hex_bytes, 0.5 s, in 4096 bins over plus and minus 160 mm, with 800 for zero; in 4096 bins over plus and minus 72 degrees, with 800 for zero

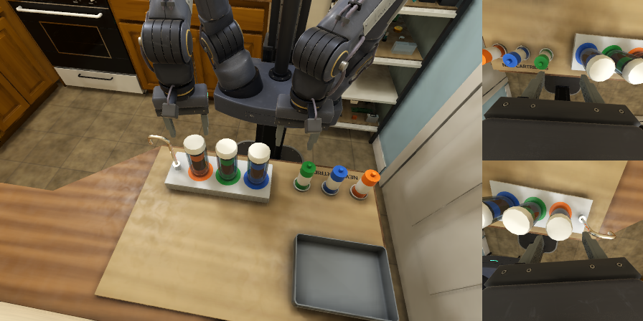R -125 445 411, 0 100 0, -100 0 -10, 70. L 132 445 375, 0 100 0, -99 0 16, 64. Base. Camera 660, 1 81 58, 100 -1 0

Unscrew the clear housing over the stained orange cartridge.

85A7A281F7FE8038C95D18047F88028008008006AC800800800
